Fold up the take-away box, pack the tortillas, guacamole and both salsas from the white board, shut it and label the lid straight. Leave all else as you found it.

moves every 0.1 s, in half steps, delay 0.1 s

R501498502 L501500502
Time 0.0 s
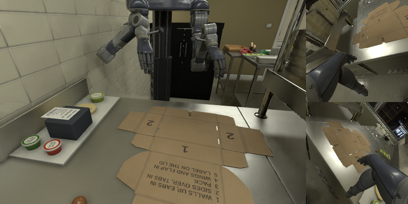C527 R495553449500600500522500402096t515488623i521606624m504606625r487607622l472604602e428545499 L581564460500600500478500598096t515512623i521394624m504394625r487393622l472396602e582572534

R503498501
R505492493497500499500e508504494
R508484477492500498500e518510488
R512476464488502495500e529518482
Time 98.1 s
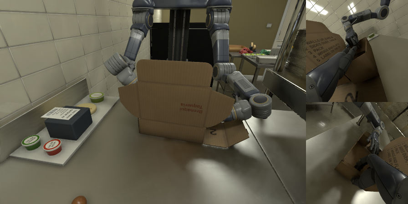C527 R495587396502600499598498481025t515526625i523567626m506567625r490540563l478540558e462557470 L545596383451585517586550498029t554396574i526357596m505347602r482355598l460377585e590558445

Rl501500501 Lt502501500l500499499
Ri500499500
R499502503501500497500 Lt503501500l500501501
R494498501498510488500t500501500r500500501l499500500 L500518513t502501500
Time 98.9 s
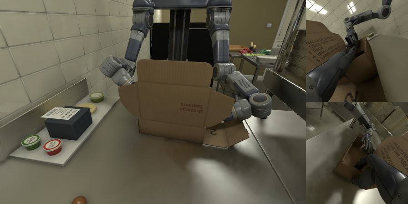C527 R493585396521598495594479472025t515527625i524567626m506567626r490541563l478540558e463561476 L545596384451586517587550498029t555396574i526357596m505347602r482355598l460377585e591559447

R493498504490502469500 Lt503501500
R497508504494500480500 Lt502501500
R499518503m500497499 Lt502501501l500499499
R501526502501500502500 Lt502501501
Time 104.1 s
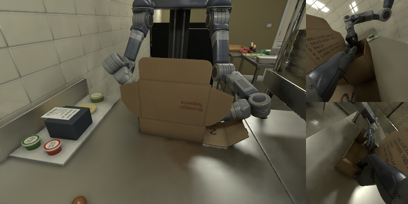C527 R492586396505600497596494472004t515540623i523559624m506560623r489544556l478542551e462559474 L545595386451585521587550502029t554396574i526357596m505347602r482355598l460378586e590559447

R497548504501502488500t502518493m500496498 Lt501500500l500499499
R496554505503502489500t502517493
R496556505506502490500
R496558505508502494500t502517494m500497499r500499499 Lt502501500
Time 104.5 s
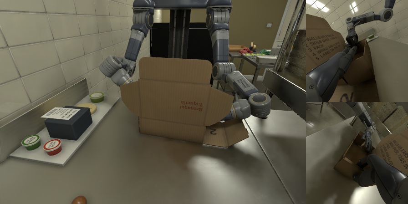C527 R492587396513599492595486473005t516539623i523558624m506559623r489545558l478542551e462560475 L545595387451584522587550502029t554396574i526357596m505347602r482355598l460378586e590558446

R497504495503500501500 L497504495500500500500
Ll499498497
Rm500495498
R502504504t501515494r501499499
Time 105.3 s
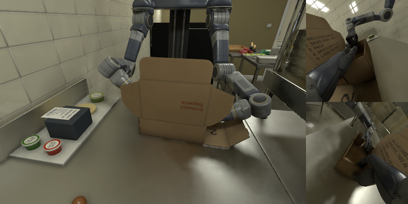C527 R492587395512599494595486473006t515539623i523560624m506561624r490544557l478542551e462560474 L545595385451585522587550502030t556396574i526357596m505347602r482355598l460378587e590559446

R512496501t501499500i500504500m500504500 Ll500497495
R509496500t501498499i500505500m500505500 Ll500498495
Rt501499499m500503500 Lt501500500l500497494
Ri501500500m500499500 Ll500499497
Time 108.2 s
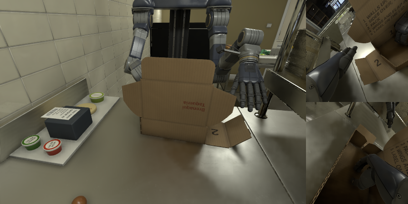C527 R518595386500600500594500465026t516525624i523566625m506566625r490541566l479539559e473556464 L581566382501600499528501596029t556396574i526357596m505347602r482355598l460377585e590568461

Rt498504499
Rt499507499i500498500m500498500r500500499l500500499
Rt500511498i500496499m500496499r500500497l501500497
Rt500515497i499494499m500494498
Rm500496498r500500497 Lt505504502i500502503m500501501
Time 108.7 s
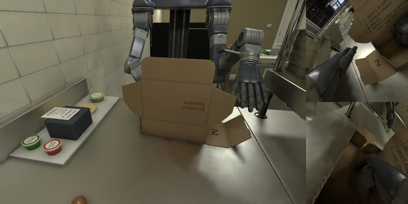C527 R518595386500600500594500465024t517525624i524565625m506563624r490540564l479539558e473556464 L581566381501600499528501596029t556396574i526357596m505347602r482355598l460377585e590568461

Rr500500497l501500497 Lt521524515i500508509m500509508r501513511l501504504
Rt499513497 Lt519554534i498523521m501522517r503558523l504530518
Rr500500497 Lt493580545i498531523m502538520r506595497l513569509
Rr500500497l500500498 Lt447591536m502537514r506585461l517577478
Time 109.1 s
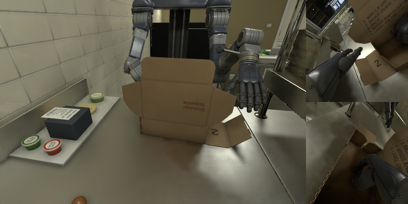C527 R517595386499600500594501465017t517528623i523560624m506560623r490540561l480539555e473556464 L581566381501600499528501596049t577430597i525371611m505362615r484392619l463395598e590568461

Rl500500498 Lt446566518i499517509m501524507r506546447l512552458
Rr499501498l500501498 Lt463537502m500510502r502511467
Lt486515497
Rr500501499l500501499 Lt491501499i500505501m500503500r500500497l501499496
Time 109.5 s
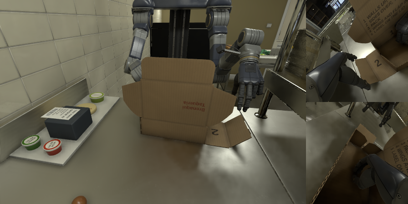C527 R518596386500600500594500465008t516536621i522557623m506560623r490541558l479540552e473556464 L581566381501600499528501596096t522509624i524393624m506393625r490460568l478462562e590568461

Rt500500501i501505501m500502501r500501499l500501499 L515506460501478502500t494489500i500514501m500511500l501499498
Rt500496502i501506502m500503502 L538516405503448501500t496485501i500515501m500512500
Rt499494503i501507503m500504502r500501500l500501500 L558530410500438500500t499487500i500513500m500512500
Rt499492503m500504502r500500502l500500502 L571544455497440495500t499495500i500505500m500512500
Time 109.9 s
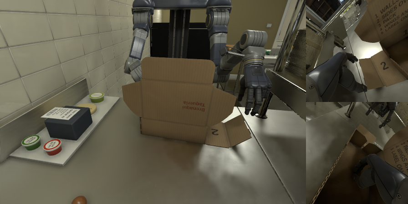C527 R518596386501600500594499465005t516539621i522557623m506560623r490542557l479541551e473556465 L587569369500600500504499600077t515498625i524408625m506404625r490460566l478461560e590564455

Rt499491503i501507503r500500503l500499503 L561560490496454493500t500495500i500505500m500505500
Ri501508502m500504502r500499503l501499503 L534570504496470497500m500505500
Rr500499503l501499503 L507572510499488503500t500495500i500502500m500501500
Rt499490503m500504502r500499503 L487564509501502506500t500500499i500501500
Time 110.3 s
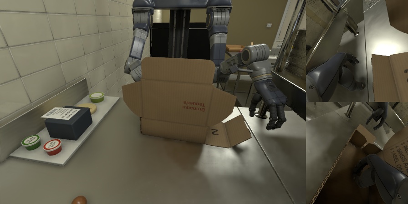C527 R518596385501600500594499465006t516538622i522557623m506561623r490541560l479540554e473556465 L597582367502600500474501597064t515492625i524414625m506412625r490460566l478461560e589568462

Rl500499502 L468556513503512510500t500497500i500503500m500502500
Ri501507502r500500502l500500502 L452548517504522516500t500501500i500501500
L443532517502532521500
Rr500500502 L443516517501536520500i500499500
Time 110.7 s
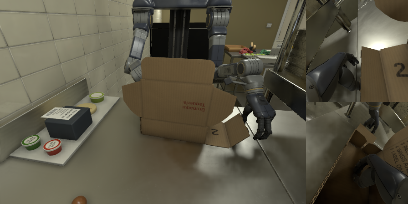C527 R518595385501600500594499465007t516538622i523559623m506561624r490540563l479539557e473556465 L589594370493600502487497599061t515491624i524416625m506414625r490460566l479461560e589570467

Rl500500501 L452508521500538516500
Rm500505502 L467504522498538513500
L478504518498532513500
L482504509497524515500
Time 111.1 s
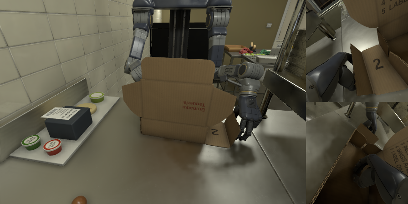C527 R518595385501600500594499465008t516538622i523559623m506562624r490540565l479540558e473556465 L579595374482598505515498599062t515492624i524415625m506415625r490460566l479461560e590571469

L488498504497514511500t501501500
L490486503494506506500
L487478505488500504500
L484474508482496505500
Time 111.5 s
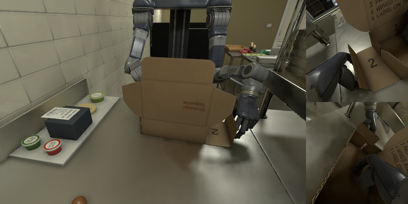C527 R518595385501600500594499465009t516537622i523560623m506562624r490540565l478540558e473556465 L577593375476597502524504597062t515492624i522415625m506415625r490460566l479461560e590571471

L478474510478494505500t499500500i503500500
L473474510475494504500
L468474513474496502500
L462476514474496502500i504499501
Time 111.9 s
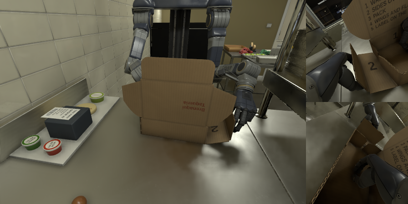C527 R518595385501600500594499465009t516537622i523560623m506562624r490540565l478540558e473556464 L574587376473595484518521596062t515492624i522415625m506415625r490460566l479461560e589574481

L457480514473496501500
L455484513472498499500
L456484512476504497500
L456484510480512497500
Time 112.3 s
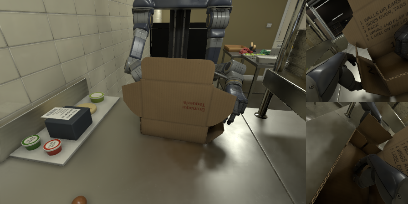C527 R518595385501600499594499465009t516537622i523560624m506563624r490540565l478540558e473556464 L566582377474590464515541590063t515492624i524414626m506415625r490460566l479461560e589575492

L458484507481524494500
L462482505481538490500t500498500m500502500
L460486506486552487500i499499499m500501500
L454494507492566484500t501489500i498503500m500505500r500500498l500500499
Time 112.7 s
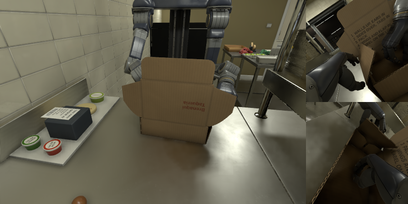C527 R518595385501600499594499465009t516537622i523560624m506563624r490540565l478540558e473556464 L557578378470586458537551578062t515491624i525414626m506415625r490460566l479461560e589575490

L459502504495578487500t501480498i498510499m500509498r500500497l501500497
L471508502499584494500t502472495i499516499m500514497r500500497
L482512500503588494500t502476495i499514499m500514498r500500497l501499497
L484514500505592493500t503488498i500505500m500507500r500500497l501499497
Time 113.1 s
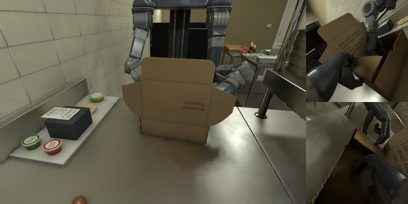C527 R518595385501600499594499465010t516537622i523560624m506563624r490540565l478540558e473556464 L550579380457588480581548535036t514478623i523428625m506425623r490460563l479461557e591570468

L484516500504590491500t502494499i500499500m500503501r500500497
L486516499501586488500t500500501i501495500m500499501r500500497l500500498
L489516501501562488500r500499498
L496514502502528490500t498498500
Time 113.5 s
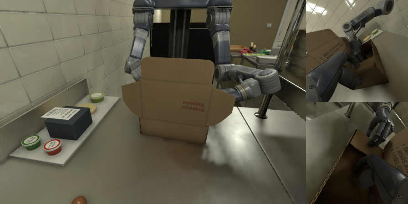C527 R519595385501600499594499465013t515535623i523562624m506564624r490540565l478540558e473556464 L549580380458591505590542486037t516478624i523426625m506426624r490460560l479460554e595555443

L501512502r500499501l500500501
L503512501t499494499i500503500m500504500r500500502
L503512501l500500502
L504512498t500497500r500500502
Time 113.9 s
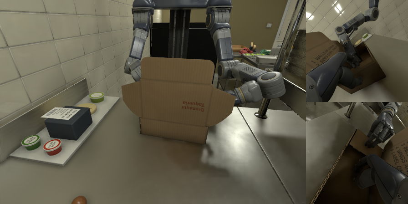C527 R518595385501600499594499465013t515535622i523563624m506564624r490540565l478540558e473556465 L550582381461592509589540480035t514476623i524425625m506425625r490459561l478460555e595554441

L504514498t500497500i500503500m500505499
L502514499m500505499
L502512499t500497500l501500501
L502514499i500502500m500504500
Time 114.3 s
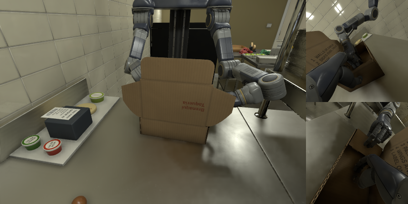C527 R518595385501600499594499465013t515535622i523563624m506564624r490540565l478540558e473556465 L551583380461592509589540480031t514474624i524428625m506428625r490459562l478460556e595554441

L500512500t500497500i500502500m500504500
Li500502500
Lt500497499i500502500m500504499
Lt500496499i500502500m500504499
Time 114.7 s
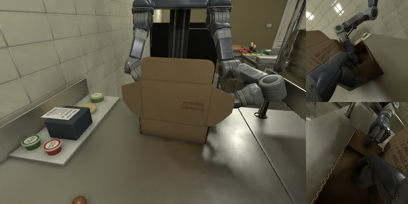C527 R518595385501600499594499465013t515535622i523563624m506564624r490540565l478540558e473556465 L551584380461592509589540480027t514472624i524430625m506430625r490459562l479460557e595554441

Lt500495499i500503500m500505499
Lt500494499
Lt501493499i500504500m500506499l500500499
Lt501492498i499504499m500506498r500500499
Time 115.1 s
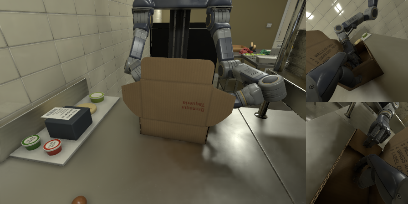C527 R518595385501600499594499465013t515535622i523563624m506564624r490540565l478540558e473556465 L551584380461592509589540480025t514471623i524431625m506431625r490459562l479460557e595554441

Lt501491498i499505499m500507498
Lt501490498i499505499m500508498l500500499
Lt501490498i500505499m500508498r500500499
Lt501489497i500505499m500508497r499499498l500500499
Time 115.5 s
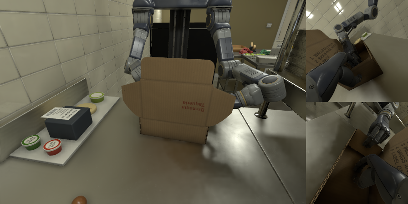C527 R518595385501600499594499465013t515535622i523563624m506564624r490540565l478540558e473556465 L551585380462592509590539480019t514468623i523435625m506434625r490459561l479460555e595554442

Lt501488497i500505499m500508497l500499498
Lt501487497i499505499m500508497r500499498
Lt501491498i500503500m500507498r500499497l500499498
L494510501t501495499i500501500m500505498l500499498
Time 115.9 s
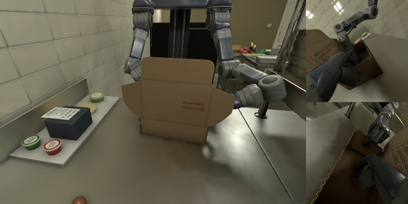C527 R518595385501600499594499465013t515535622i523563624m506564624r490540565l478540558e473556465 L552585380462592509590539480015t514467623i523437625m507436624r490458559l478459554e595554442

L491522500502502499500t500498500i500499500m500503499r500499498l500499498
L491532500503502496500t500500501m499502499
L491540500502500495500t500501500i500499500m499501500r500500501l501501500
L489544501501498488500t502500500i500499500r500501503l501501502
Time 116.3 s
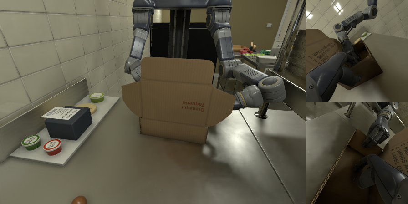C527 R518595386501600499594499465013t515535622i523563624m506564625r490540565l478540558e473556464 L551586380462592508590539479018t514469624i523435625m506436624r490457556l478458551e595553441

L490546503500498479500m500500501r500502504l501502503
L488546504501500472500t501500500i500499500r500502506l501501503
L487548505504500469500l501501503
L487548505504500469500t500501500r500501507
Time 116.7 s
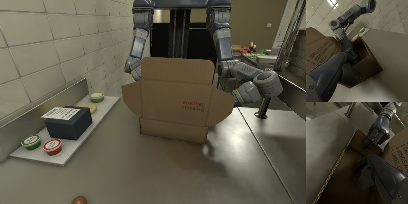C527 R519595386501600499594499465013t514535622i523563624m506565625r490540565l478540558e473556464 L551586380473596501594526478020t515469624i523434625m506435625r490458555l479460554e595555443

L489548506505500470500r500501508l500500502
L491542505507502476500t500502501i500501501m500499500r500501511l500501504
L494540506508502482500r500501513
L497538504510500497500i500501500r500501514
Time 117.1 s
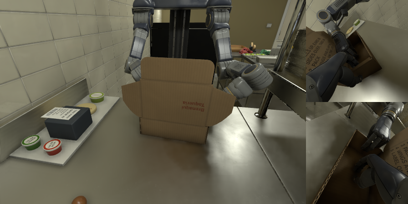C527 R518595386501600499594498465013t514536622i523563624m506565625r490540565l478540558e473556465 L550588380489599498597510478024t515473625i523434626m506435625r490459556l478461558e593555442

L504536503514500513500r499500514
L507534501517500523500t500497499r499500514
L507534501519500526500t500496499r499500514
L507536501519500526500t500495499r500501513
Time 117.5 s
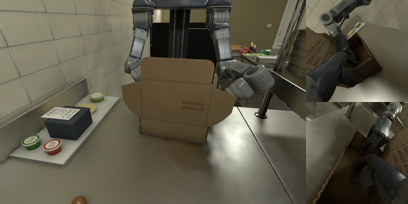C527 R518595386501600499594498465013t514536622i523563624m506565625r490540565l478540558e473556465 L550587380477597501595523477025t515475625i523435625m506434625r490459561l478461559e594555442

L506536499520500525500r500501512
L504538500517500516500t500494499r500501511
Lt501493498r500501510
L496534502511498487500t501493498
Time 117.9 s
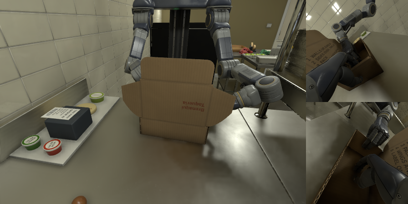C527 R518595386501600499594498465013t514536622i523563624m506565625r490540565l478540558e473556465 L550586380461592505589539477025t514475625i523434625m506434625r489457567l478461559e595554441

L492528502506498474500t501494499m500503500r501503505
L490522503503498467500t501494499i500502500m500503499r501503500
L492514502502498465500t502481495i499509498m500509497r500501498l501499498
L496508500502500470500t504469488i498514495m499513494r500500498
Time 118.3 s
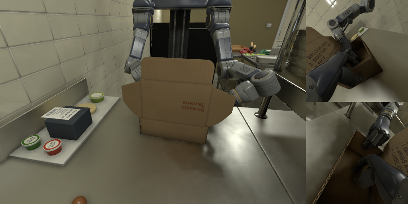C527 R518595386501600499594498465013t514536622i523563624m506565625r490540565l478540558e473556465 L550586380478597502595522478021t515472624i523436625m506436625r490459566l479461559e594555442

L498504501500500475500t504465484i498515494m499514493r500500497l501499497
L498502501499500480500t505465484i499513495m499513494r500500498
L500500500500498482500i499511496r500499498l500500498
L503500501501498488500r500499498l500500498
